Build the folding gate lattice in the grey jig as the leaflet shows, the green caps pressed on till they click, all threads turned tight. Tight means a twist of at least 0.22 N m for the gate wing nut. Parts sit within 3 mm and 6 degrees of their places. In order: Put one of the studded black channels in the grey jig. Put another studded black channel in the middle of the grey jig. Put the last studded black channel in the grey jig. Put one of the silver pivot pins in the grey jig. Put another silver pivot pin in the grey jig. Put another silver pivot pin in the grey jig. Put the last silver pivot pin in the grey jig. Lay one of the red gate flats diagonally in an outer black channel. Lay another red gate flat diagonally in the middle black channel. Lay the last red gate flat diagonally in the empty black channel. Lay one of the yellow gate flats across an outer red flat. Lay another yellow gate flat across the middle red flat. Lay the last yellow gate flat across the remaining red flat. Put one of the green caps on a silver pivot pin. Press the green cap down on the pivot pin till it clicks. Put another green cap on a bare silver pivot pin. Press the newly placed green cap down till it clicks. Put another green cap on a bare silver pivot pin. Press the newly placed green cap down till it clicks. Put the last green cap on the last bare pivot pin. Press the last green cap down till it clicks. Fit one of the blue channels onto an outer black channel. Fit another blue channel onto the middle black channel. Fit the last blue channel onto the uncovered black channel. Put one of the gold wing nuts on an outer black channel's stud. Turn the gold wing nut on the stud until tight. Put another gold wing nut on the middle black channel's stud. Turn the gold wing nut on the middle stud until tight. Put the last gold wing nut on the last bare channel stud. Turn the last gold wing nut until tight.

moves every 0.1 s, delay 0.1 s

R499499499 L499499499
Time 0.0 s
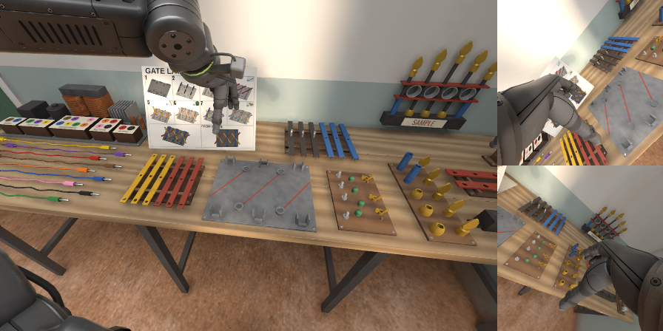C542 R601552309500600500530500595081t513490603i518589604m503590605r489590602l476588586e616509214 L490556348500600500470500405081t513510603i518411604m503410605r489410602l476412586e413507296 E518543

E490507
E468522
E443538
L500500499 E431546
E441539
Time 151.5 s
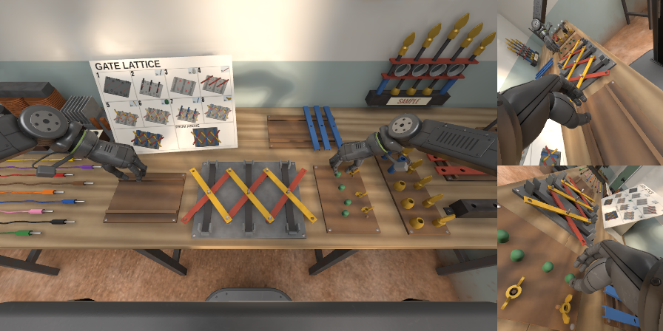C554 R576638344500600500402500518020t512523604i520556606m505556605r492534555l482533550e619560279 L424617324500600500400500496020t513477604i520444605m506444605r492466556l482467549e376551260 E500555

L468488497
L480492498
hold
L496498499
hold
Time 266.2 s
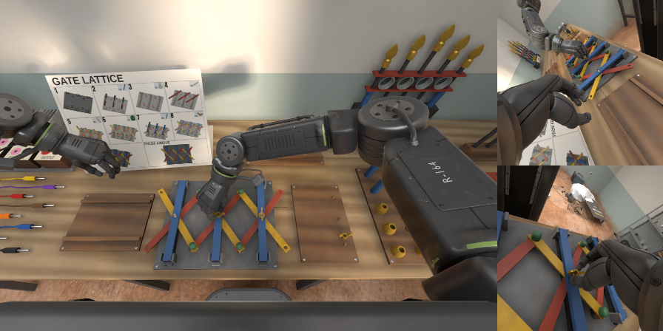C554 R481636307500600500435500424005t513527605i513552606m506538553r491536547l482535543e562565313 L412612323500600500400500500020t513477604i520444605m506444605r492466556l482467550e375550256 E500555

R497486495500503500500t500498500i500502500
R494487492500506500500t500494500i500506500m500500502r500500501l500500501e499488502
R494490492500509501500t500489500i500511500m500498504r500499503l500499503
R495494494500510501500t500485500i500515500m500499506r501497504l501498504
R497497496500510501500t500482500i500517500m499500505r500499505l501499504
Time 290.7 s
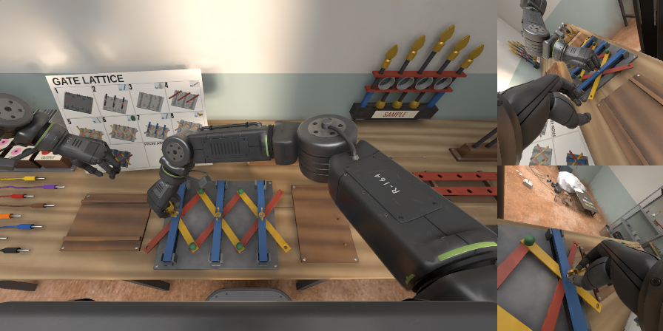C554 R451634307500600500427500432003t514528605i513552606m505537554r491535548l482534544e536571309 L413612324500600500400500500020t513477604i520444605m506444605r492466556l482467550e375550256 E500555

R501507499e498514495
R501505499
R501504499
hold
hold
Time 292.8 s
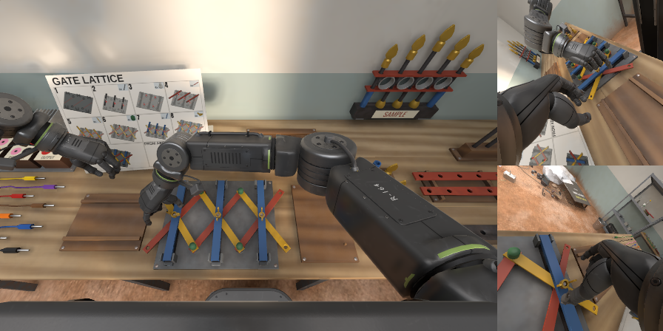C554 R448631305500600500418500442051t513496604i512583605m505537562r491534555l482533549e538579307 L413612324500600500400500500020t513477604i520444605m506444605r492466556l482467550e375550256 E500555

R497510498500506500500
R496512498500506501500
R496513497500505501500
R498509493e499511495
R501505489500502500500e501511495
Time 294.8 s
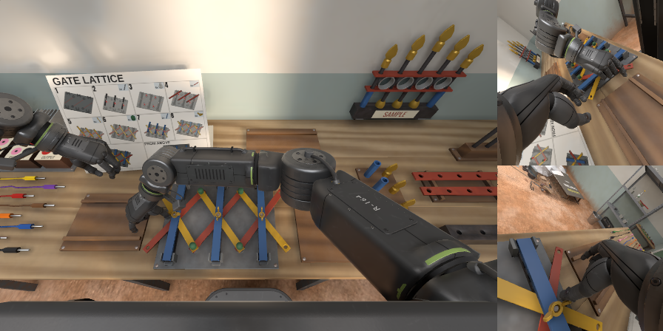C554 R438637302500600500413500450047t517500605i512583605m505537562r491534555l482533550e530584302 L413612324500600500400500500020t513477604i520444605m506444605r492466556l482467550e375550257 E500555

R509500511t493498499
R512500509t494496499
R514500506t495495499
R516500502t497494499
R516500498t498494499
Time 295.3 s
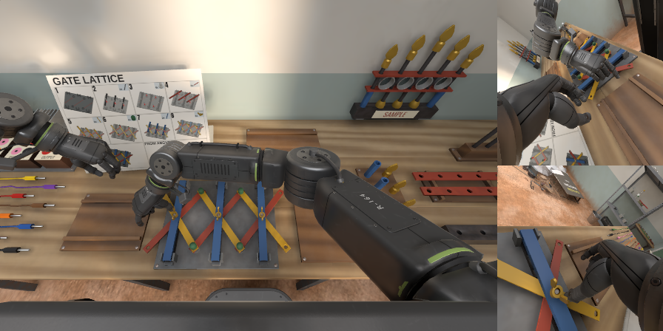C554 R441637306500600500413500450047t510500605i512583605m505537562r491534555l482533550e532584303 L413612324500600500400500500020t513477604i520444605m506444605r492466556l482467550e376550257 E500555

R515500494t500494499
R513500490t502494499
R510500487t504495499
R507499486t505495499e506498503
R505499488t507496499e504498502
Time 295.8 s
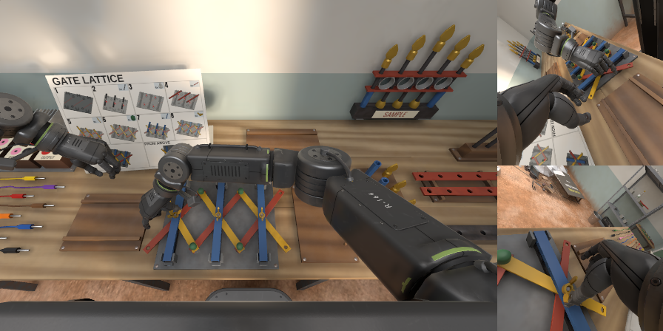C554 R446637303499600500414500450052t507495604i512583605m505537562r491534555l482533550e537584304 L413612324500600500400500500020t513477604i520444605m506444605r492466556l482467550e376550256 E500555

Rt508498500
Rt508500500
Rt507502501
Rt506503501
Rt505503501
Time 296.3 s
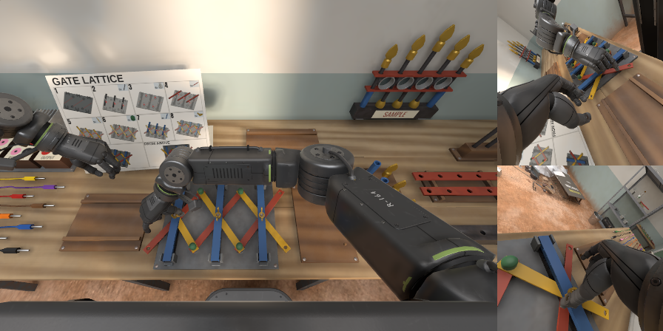C554 R446637301500600500414500450055t513492603i512583605m505537562r491534555l482533550e538584305 L413612323500600500400500500020t513477604i520444605m506444605r492466556l482467550e375550256 E500555

Rt503504501
Rt502505501
R499499496
R498499492t501505501
R495499489t500505501
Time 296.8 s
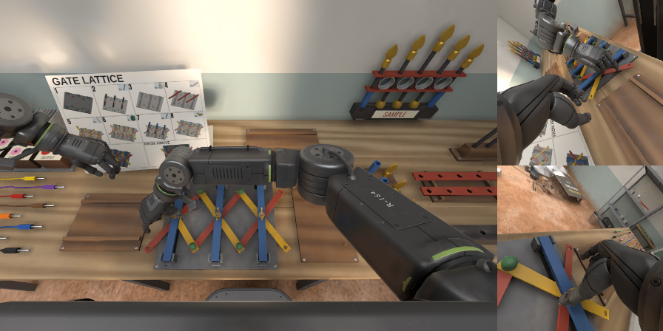C554 R446637300500600500414500450053t515494604i512583605m505537562r491534555l482533550e538584305 L413612324500600500400500500020t513477604i520444605m506444605r492466556l482467550e375550256 E500555

R492499489
R490500491t499505501
R488500493
R487500497t499505501
R486499500t499506501
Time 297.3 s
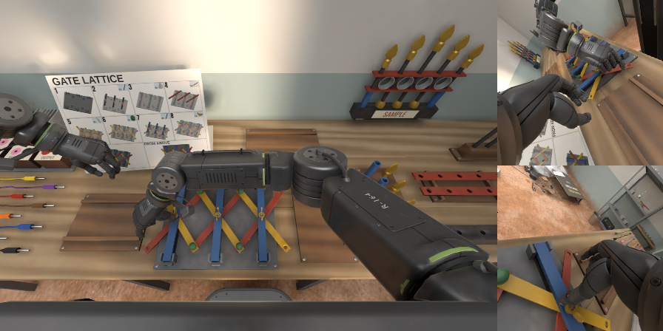C554 R443637297500600500414500450052t514495604i512583605m505537562r491534555l482533550e535584304 L413612324500600500400500500020t513477604i520444605m506444605r492466556l482467550e375550256 E500555

R487499505
R489499508t497505501
R493500511
R496500513
R501500514t495501500
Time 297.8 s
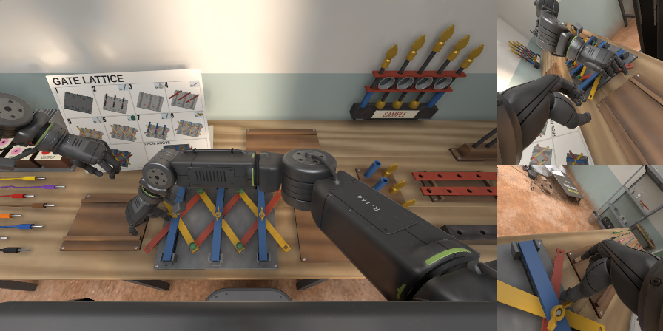C554 R438637300500600500413500450047t516500605i512583605m505537562r491534555l482533550e530584302 L413612324500600500400500500020t513477604i520444605m506444605r492466556l482467550e375550257 E500555

R504500513t495499499
R508500512t495498499
R511500510t495496499
R513500507t496495499
R515500503t497494499
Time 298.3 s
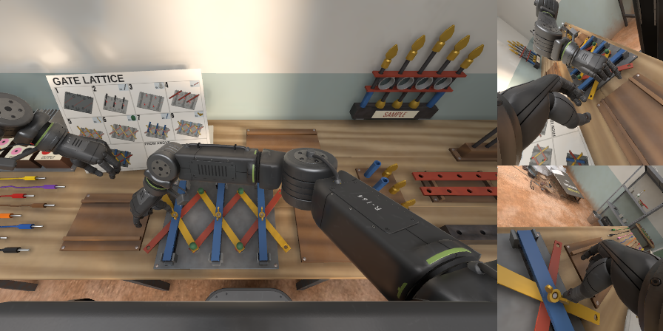C554 R440637305500600500413500450047t511500605i512583605m505537562r491534555l482533550e530584302 L413612324500600500400500500020t513477604i520444605m506444605r492466556l482467550e376550257 E500555

R516500499t499494499
R515499495t501494499
R514499492t502495499
R511499489t504495499
R508499486t505495499
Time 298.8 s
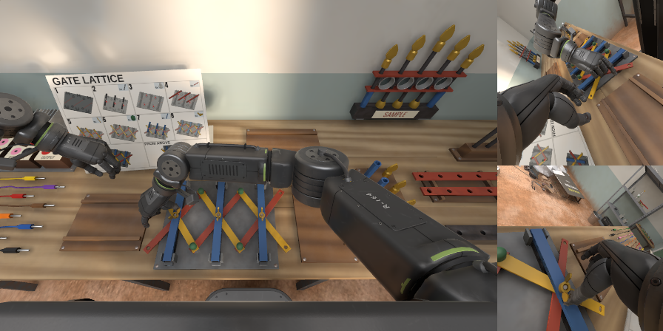C554 R445637304499600500414500450050t508497604i512583605m505537562r491534555l482533550e536584304 L413612324500600500400500500020t513477604i520444605m506444605r492466556l482467550e376550256 E500555

R504499485t506496499e504499502
R501499485t507498500
R497499485
R493500486t505502501
R490500489t504504501
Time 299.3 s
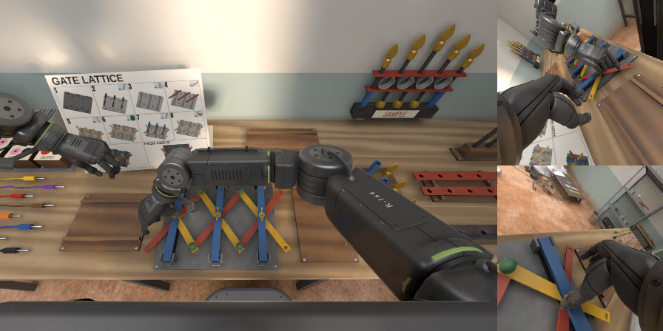C554 R445637299500600500414500450056t512491603i512583605m505537562r491534555l482533550e538584304 L413612323500600500400500500020t513477604i520444605m506444605r492466556l482467550e375550256 E500555

R487500493t503505501
R486499496t502506501
R486499500t501506501
R487499504t499506501
R489499507t498505501
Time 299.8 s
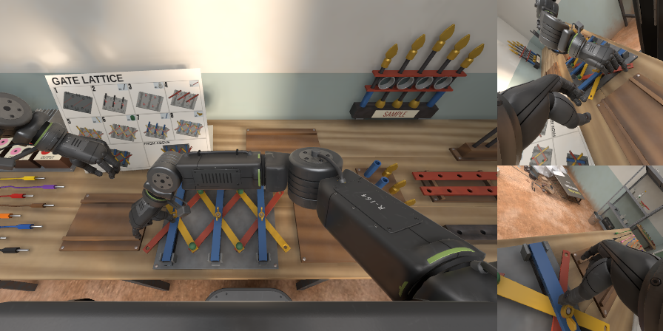C554 R440637298500600500414500450053t517494604i512583605m505537562r491534555l482533550e533584303 L412612324500600500400500500020t513477604i520444605m506444605r492466556l482467550e375550256 E500555

R492499510t497505501
R496500512
R500500514t496503501
R503500514
R507500513t494500500
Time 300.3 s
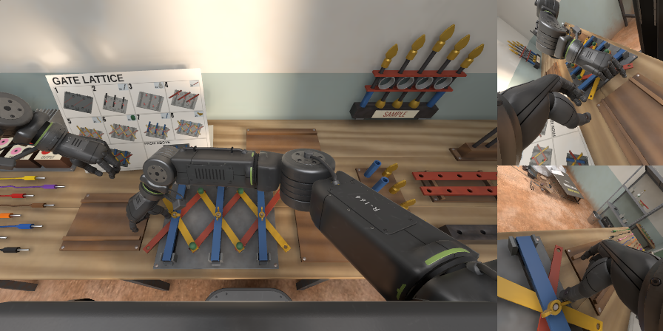C554 R438637302500600500413500450047t518500605i512583605m505537562r491534555l482533550e529584302 L413612324500600500400500500020t513477604i520444605m506444605r492466556l482467550e375550257 E500555

R510500510t494498500
R513500507t495497499
R515500503t496496499
R517500500t497494498
R516500496t498493498
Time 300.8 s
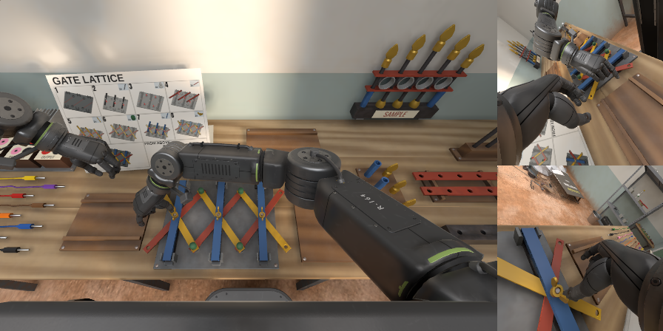C554 R442637305500600500413500450045t512502605i512583605m505537562r491534555l482533550e532584303 L413612324500600500400500500020t513477604i520444605m506444605r492466556l482467550e376550257 E500555

R515500493t500492498
R511500492t502493499
R508500493t504493499e506498502
Rt505495499
R503499497t506497500
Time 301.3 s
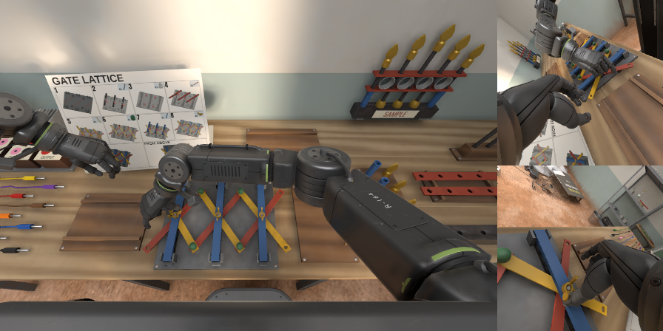C554 R446637304500600500414500450052t509495604i512583605m505537562r491534555l482533550e537585304 L413612324500600500400500500020t513477604i520444605m506444605r492466556l482467550e376550256 E500555

hold
Rt504500501
Rt503502501
Rt503503501
R501499498t503504501
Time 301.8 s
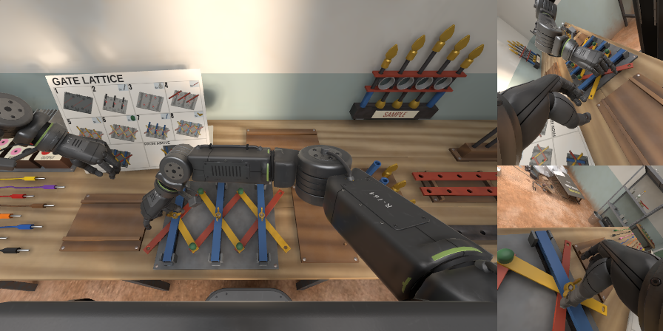C554 R446637303500600500414500450055t512492604i512583605m505537562r491534555l482533550e537584304 L413612324500600500400500500020t513477604i520444605m506444605r492466556l482467550e375550256 E500555

R501500494t503504501
R502500489t503504501
R500500486t503504501
R498499485t503505501
R494499486
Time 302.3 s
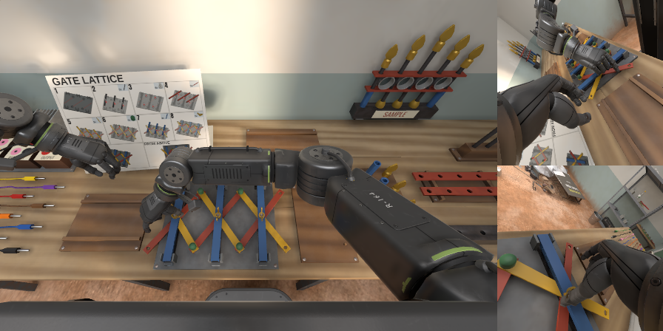C554 R446637301500600500414500450053t513494604i512583605m505537562r491534555l482533550e538584304 L413612323500600500400500500020t513477604i520444605m506444605r492466556l482467550e375550256 E500555

R491499488
R489499490
R487499494t502505501
R486499498
R487500502
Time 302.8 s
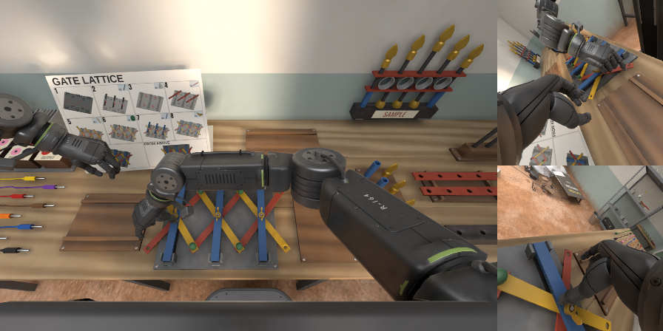C554 R442638297500600500414500450052t516495604i512583605m505537562r491534555l482533550e535585303 L412612324500600500400500500020t513477604i520444605m506444605r492466556l482467550e375550256 E500555

R488500505t498505501
R491500509
R494499512
R498499513t496502500
R502500514t495500500
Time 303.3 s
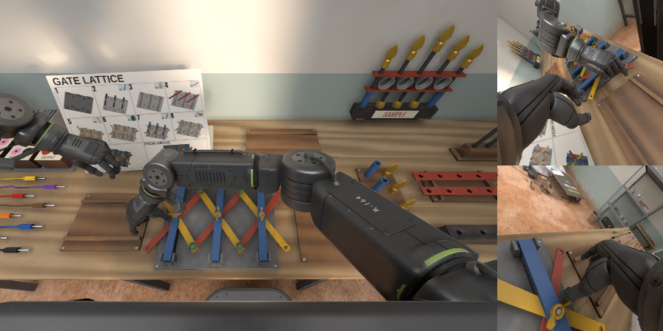C554 R438638301500600500413500450048t518499605i512583605m505537562r491534555l482533550e530584302 L413612324500600500400500500020t513477604i520444605m506444605r492466556l482467550e375550257 E500555

R505500513
R508500511t494497499
R511500509t495496499
R514500506
R516500502t497494498
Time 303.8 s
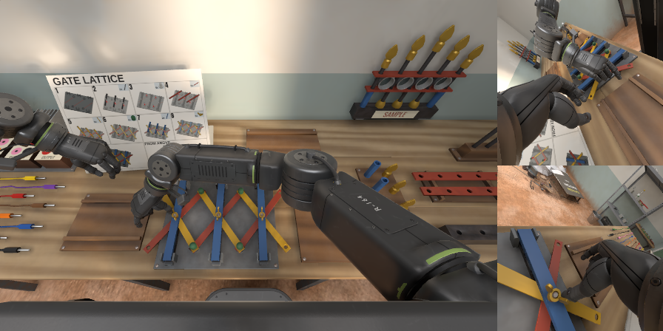C554 R440638305500600500413500450046t514501605i512583605m505537562r491534555l482533550e530584302 L413612324500600500400500500020t513477604i520444605m506444605r492466556l482467550e376550257 E500555

R517500498
R516500494t499493498
R514500491t501494499e513499505
R511499488t503495499
R507499485t505496500
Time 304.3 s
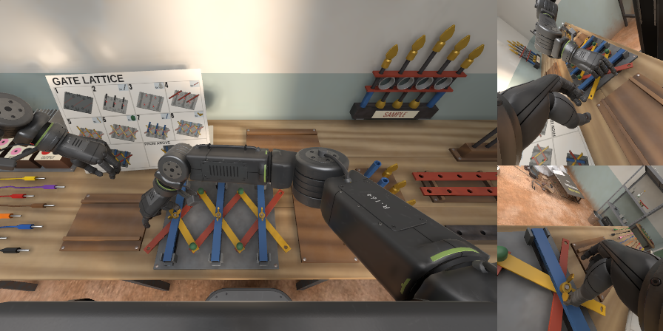C554 R445638304499600500414500450051t509497604i512583605m505537562r491534555l482533550e536585303 L413612324500600500400500500020t513477604i520444605m506444605r492466556l482467550e376550256 E500555

R503499485500502500500t506497500
R499500490500509500500
R495500495500517500500t505501501
R493499499500523500500t505503501e503509496
R493499502500526500500t504505501e503512494
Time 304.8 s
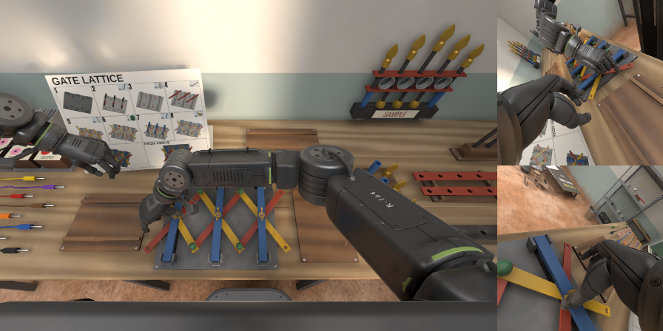C554 R445638301500600500409500459056t511491603i512583605m505537562r491534555l482533550e538584304 L413612323500600500400500500020t513477604i520444605m506444605r492466556l482467550e375550256 E500555

R493499503500527501500t504507502e503512494
R493499504500528501500t504507502
R493499504500528501500t504507502
R493499505500528501500t505509502
R493499506500528501500t505510503
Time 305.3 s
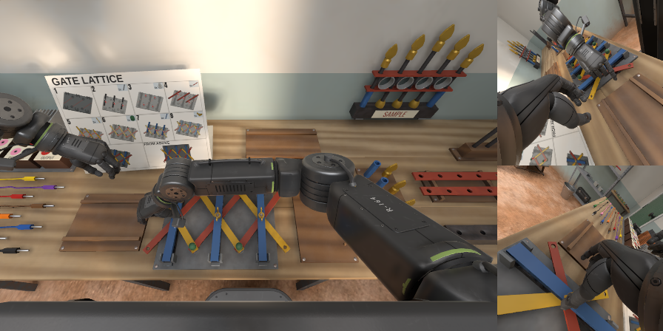C554 R443638303500600500401500489056t511491603i512583605m505537562r491534555l482533550e540588303 L412612323500600500400500500020t513477604i520444605m506444605r492466556l482467550e375550256 E500555

R493499506500528501500t505511503
R493499507500528500500t505512503
R494499508500528500500t505515503
R494499508500528500500t506517503
R494499508501528501500t506518504
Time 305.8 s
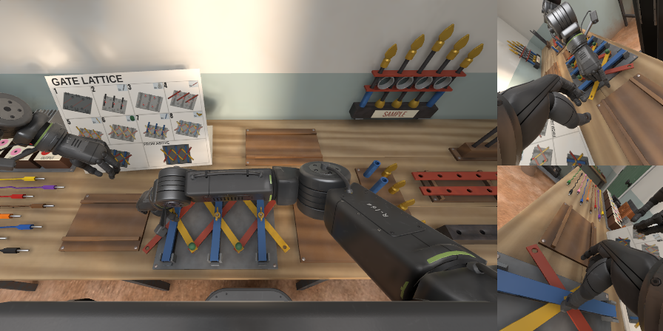C554 R441638307500600499404500529058t510489603i512583605m505537562r491534555l482533550e538592300 L412612324499600500400499500020t513477604i520444605m506444605r492466556l482467550e375550256 E500555

R495499509501528501500t506519504e489504494
R495499509501526501500t506521504e488500496
R495499507501519500500t508523504
Rt508526505
Rt509527505
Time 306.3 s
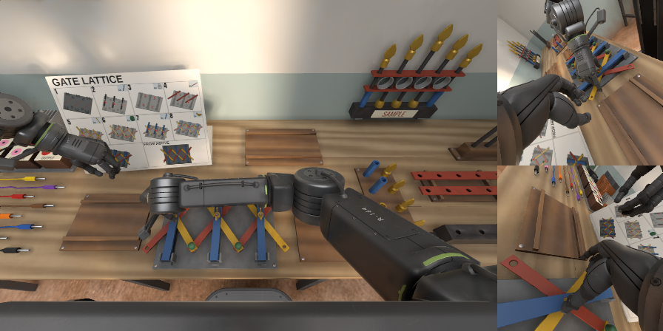C554 R441638310500600500418500558059t509488602i512583605m505537562r491534555l482533550e535594299 L412612324499600500400499500020t513477604i520444605m506444605r492466556l482467550e374550257 E500555

Rt509529504
R494499500500502500500t509530504
Rt510531504
Rt510531504
hold
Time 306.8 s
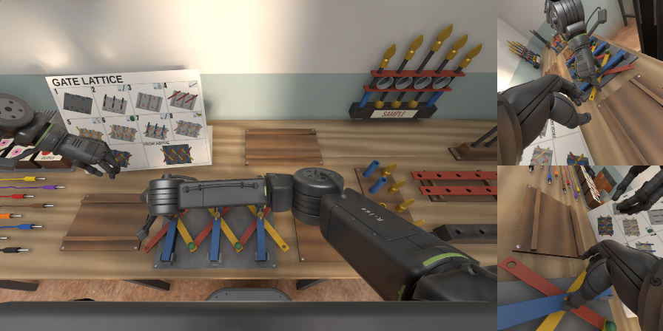C554 R441638310500600500420500560057t509490603i512583605m505537562r491534555l482533550e535594299 L412612324499600500400499500020t513477604i520444605m506444605r492466556l482467550e374550257 E500555

R494500500t510531503
R499500498
R505499496t511532503
R508495496
R509491495
R507486496t509523501
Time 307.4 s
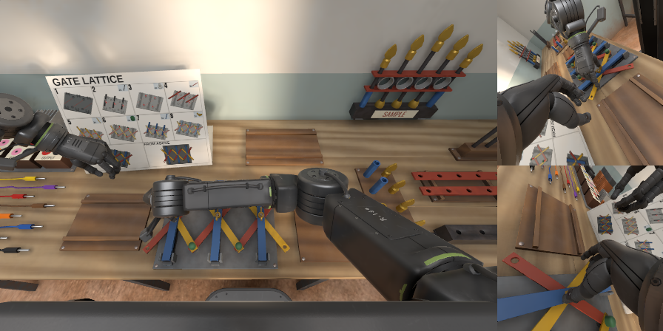C554 R444637309500600500420500560047t512500605i512583605m505537562r491534555l482533550e538594299 L412612324500600500400500500020t513477604i520444605m506444605r492466556l482467550e375550257 E500555

R507481497t507518500
R513479499t507514500
R524481501t505510500e522485514
R540485504500500500500t504505500e538481518
R555489507t497489499e552483516
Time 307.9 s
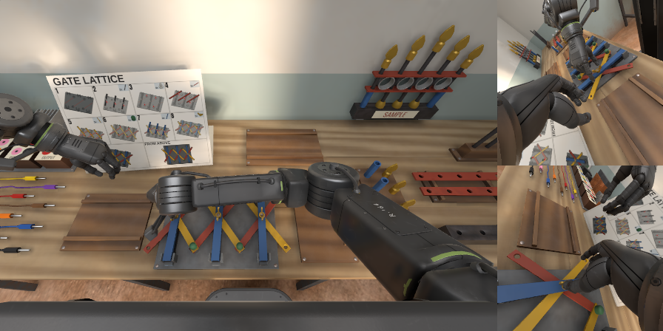C554 R450631309500600500420499560031t519516606i512583605m505537562r491534555l482533550e543593301 L413612324500600500400500500020t513477604i520444605m506444605r492466556l482467550e376550257 E500555

R564491507t494482499e562488509
R568492507499499500500t494483498e566489503
R569492507
R570493507t498495499
R570493508500499499500
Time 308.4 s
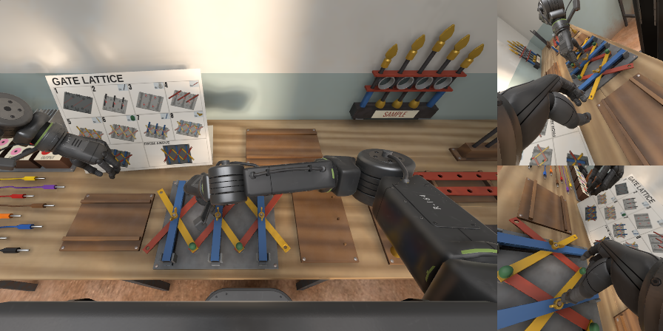C554 R471628311499600500420499560049t513498605i512583605m505537562r491534555l482533550e566587304 L412612324500600500400500500020t513477604i520444605m506444605r492466556l482467550e375550256 E500555

R570493508
R570493508500499500500
R570493508500499500500
R571493507
R570493507500499499500
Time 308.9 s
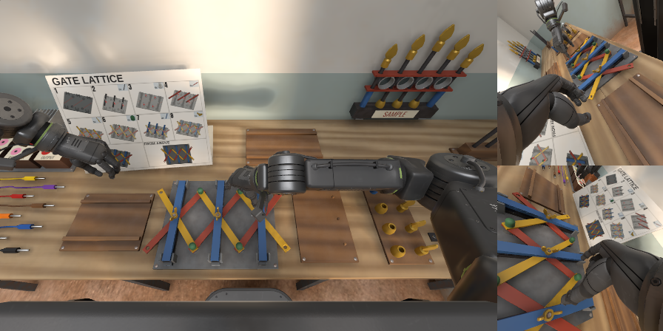C554 R498626315499600500419499559051t513496604i512583605m505537562r491534555l482533550e593581297 L412612324500600500400500500020t513477604i520444605m506444605r492466556l482467550e375550256 E500555

R569493507
R566493507500499500500
R560494507
R553494506
R543495505
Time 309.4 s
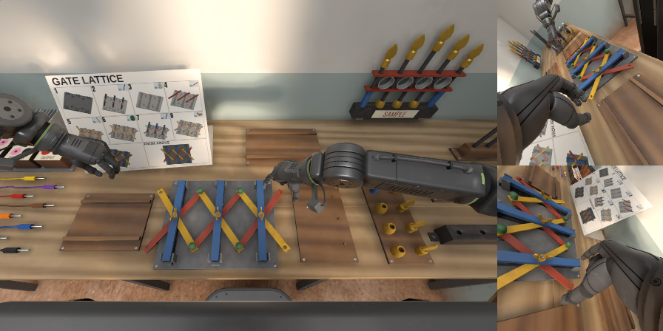C554 R526623318499600500418499557051t513496604i512583605m505537562r491534555l482533550e614571282 L412612324500600500400500500020t513477604i520444605m506444605r492466556l482467550e375550257 E500555

R532496503
R520498501
hold
hold
hold
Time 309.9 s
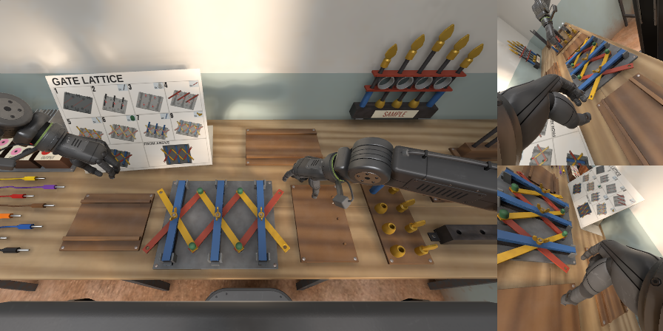C554 R536622320499600500418499557051t513496604i512583605m505537562r491534555l482533550e621566273 L412612324500600500400500500020t513477604i520444605m506444605r492466556l482467550e375550257 E500555

hold
hold
hold
hold
hold
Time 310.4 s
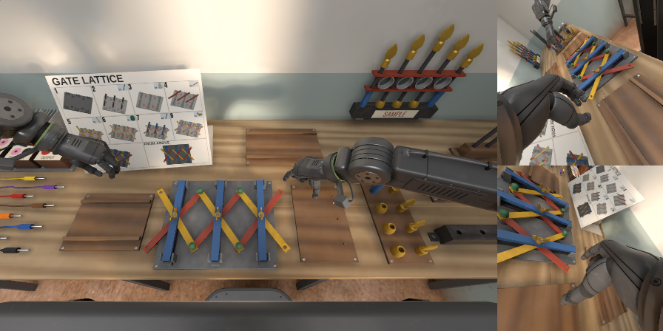C554 R536622319499600500418499557051t513496604i512583605m505537562r491534555l482533550e621566273 L412612324500600500400500500020t513477604i520444605m506444605r492466556l482467550e375550257 E500555

hold
hold
hold
hold
hold
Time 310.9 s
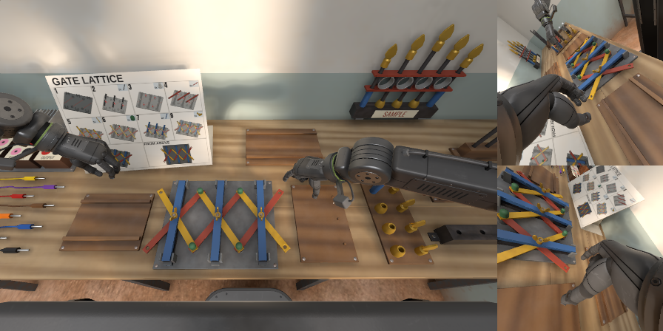C554 R536622319499600500418499557051t513496604i512583605m505537562r491534555l482533550e621566273 L412612324500600500400500500020t513477604i520444605m506444605r492466556l482467550e375550257 E500555

done
